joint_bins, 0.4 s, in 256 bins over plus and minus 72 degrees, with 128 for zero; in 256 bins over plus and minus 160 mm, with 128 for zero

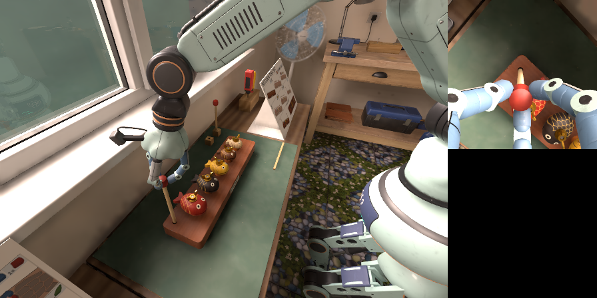R joints -23 33 81 1 43 100, 563 266 237, 20 16 -97, 23 -97 -11, 20, tips 0 -19 146, 14 8 146, -16 9 146. Torso joints 254. Base. Camera 297 513 592, 31 -72 -63, -92 -39 -1

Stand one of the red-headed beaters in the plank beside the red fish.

128 129 128 128 127 128 8 128 128 128 128 128 128 128 128 128 128 128 128 128
